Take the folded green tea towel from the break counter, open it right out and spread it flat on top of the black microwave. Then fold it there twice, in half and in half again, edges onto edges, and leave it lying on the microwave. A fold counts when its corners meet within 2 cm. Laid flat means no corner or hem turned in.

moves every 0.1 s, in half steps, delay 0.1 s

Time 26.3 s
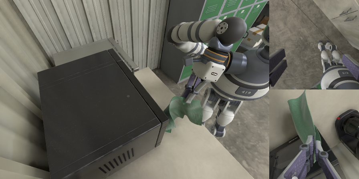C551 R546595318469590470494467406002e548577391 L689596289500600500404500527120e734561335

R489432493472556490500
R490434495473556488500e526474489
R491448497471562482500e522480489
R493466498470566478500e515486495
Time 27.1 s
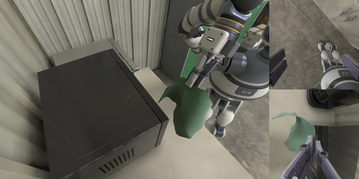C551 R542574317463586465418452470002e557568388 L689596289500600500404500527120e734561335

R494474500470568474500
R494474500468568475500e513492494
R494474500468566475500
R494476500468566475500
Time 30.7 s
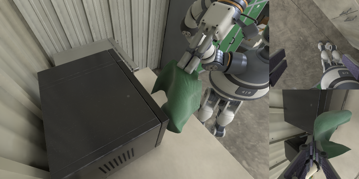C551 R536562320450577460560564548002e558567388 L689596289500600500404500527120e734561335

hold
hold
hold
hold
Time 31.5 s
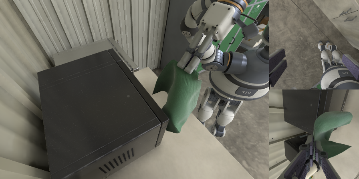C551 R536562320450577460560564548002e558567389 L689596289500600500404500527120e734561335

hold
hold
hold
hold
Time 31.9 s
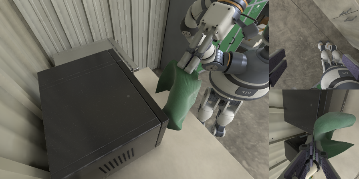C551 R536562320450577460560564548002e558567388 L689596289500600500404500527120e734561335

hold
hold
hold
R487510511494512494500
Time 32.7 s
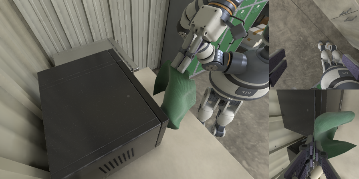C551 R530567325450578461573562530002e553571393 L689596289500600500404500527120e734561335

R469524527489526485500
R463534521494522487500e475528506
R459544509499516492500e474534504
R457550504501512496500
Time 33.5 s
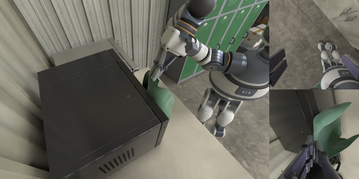C551 R513584330451582469584553509002e543584397 L689596289500600500404500527120e734561335

R437516458500508506500
R434506446501508510500
R434504446500506513500
R432502449498498520500
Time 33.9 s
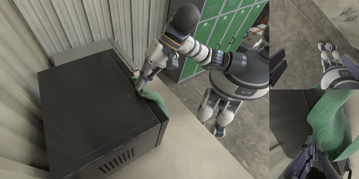C551 R501587322447581474583556507002e545582387 L689596289500600500404500527120e734561335

R435500450498490526500
R436500452499486530500
R437500451499484530500e495518478
R444502459499484530500e490520489
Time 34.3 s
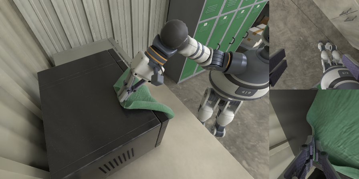C551 R487588312436571470571569512002e546583381 L689596289500600500404500527120e734561335

R454502469499486528500e488520502
R458502476499486528500e484524508
R458498476499484528500e485520507
R458502476501484527500
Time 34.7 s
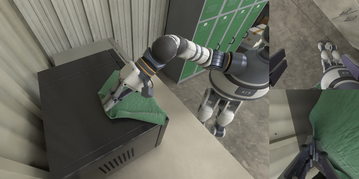C551 R477588305427558463555581519002e543587381 L689596289500600500404500527120e734561335

R461506477500486525500
R476500485499492517500
hold
hold
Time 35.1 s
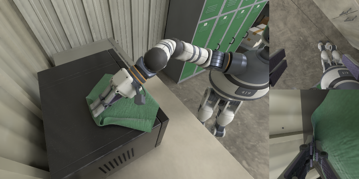C551 R470589302423547458542588523002e542590381 L689596289500600500404500527120e734561335

hold
hold
hold
hold
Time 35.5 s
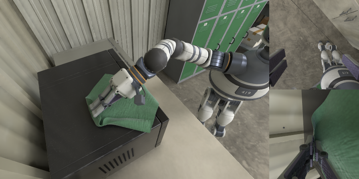C551 R470589302423547458541588523002e542590381 L689596289500600500404500527120e734561335

hold
hold
hold
hold
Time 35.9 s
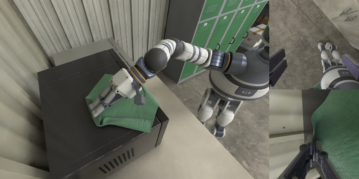C551 R470589302423547458541588523002e542590381 L689596289500600500404500527120e734561335

hold
hold
hold
hold
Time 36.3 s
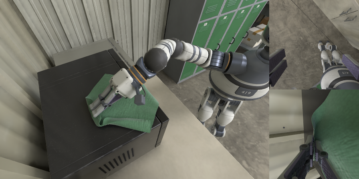C551 R470589302423547458541588523002e542590381 L689596289500600500404500527120e734561335

R499500485497492505500
R499500471493484511500
R499500466492480513500
R501498466491478511500
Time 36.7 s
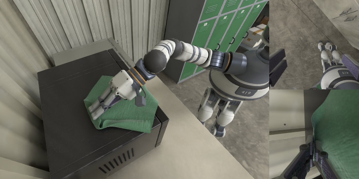C551 R470589298424542451535591523002e541592382 L689596289500600500404500527120e734561335

R511498456494474508500
R520500447496470506500
R527502441495468504500
R527500442495468504500
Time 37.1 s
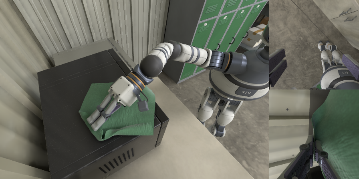C551 R474589286435536433525593526002e540594380 L689596289500600500404500527120e734561335

R529500453497468503500
R534500461498470501500
R535502467500470500500
R534502468500470500500
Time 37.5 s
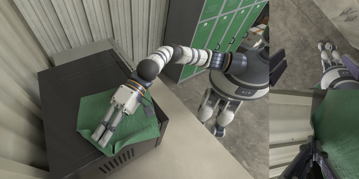C551 R479589278449534421519594529002e541595377 L689596289500600500404500527120e734561335

R532502468500472500500
R530502471500474500500
R521502480500484500500
hold
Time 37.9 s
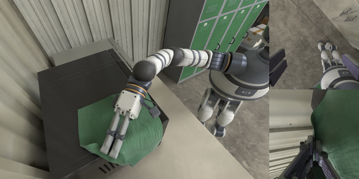C551 R486590271466534412513594532002e542596372 L689596289500600500404500527120e734561335

hold
hold
hold
hold
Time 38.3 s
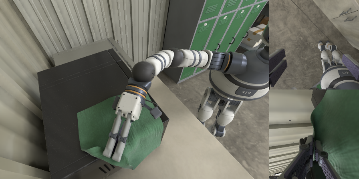C551 R486590271466534412513594532002e542596372 L689596289500600500404500527120e734561335

hold
hold
hold
hold
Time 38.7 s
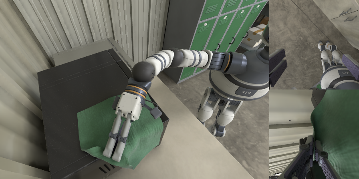C551 R486590271466534412513594532002e542596372 L689596289500600500404500527120e734561335

hold
hold
R500500500500498500510
R500500500500500500508
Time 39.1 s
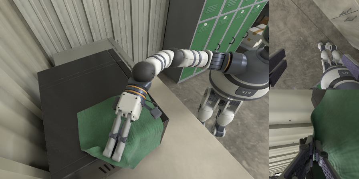C551 R486590271467534412513594532002e542596372 L689596289500600500404500527120e734561335

R501500497500500500519
R501498496
R501500496501500502530
R501500496
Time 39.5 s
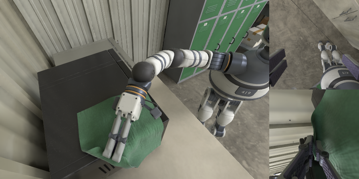C551 R486590271466534412512594532010e542596371 L689596289500600500404500527120e734561335

R500500494500502500500
R499500477496508501500
R499500460491514503500
R501498451487518506500
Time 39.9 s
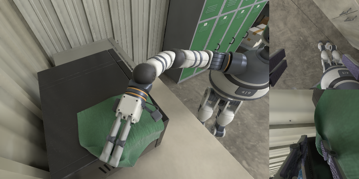C551 R486590267463532413513595530032e544596368 L689596289500600500404500527120e734561335

R501494453487518506500
R503478472492510507500
R504462494497504505500
R504452505501500504500
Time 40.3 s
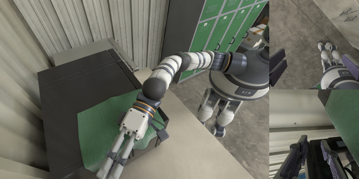C551 R486587259453525415511597522033e548594362 L689597289500600500404500527120e734561335

R505452509505498509495
R512464523521492527500
R516474543539486546491e484480541
R518478555546482556500
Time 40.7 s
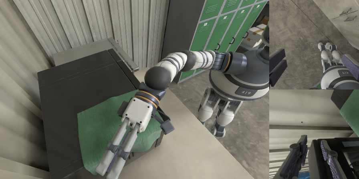C551 R489578263453528416496594533032e549590365 L689597289500600500404500527120e734561335

R518480555549482558487
R520484553549482560500
R520482553549482560495
R518480553551482557500
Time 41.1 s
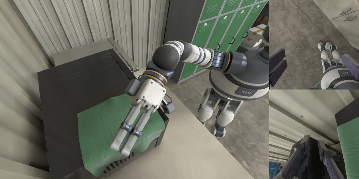C551 R493573276450536422450561561014e546585375 L689597289500600500404500527120e734561335

R518482553551482557497
R514492548549480551500e497488528
R506504544549482545500e496496520
R503510541548482543497
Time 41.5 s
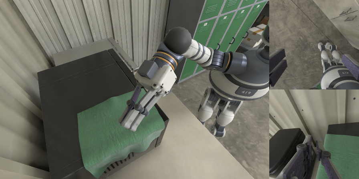C551 R496571287445543429426514566011e546582382 L689596289500600500404500527120e734561335

R504510539547482541496
R505508540547482541500 L500498500500500500500
R505510540547482541495
R502510539547484541500e492506515
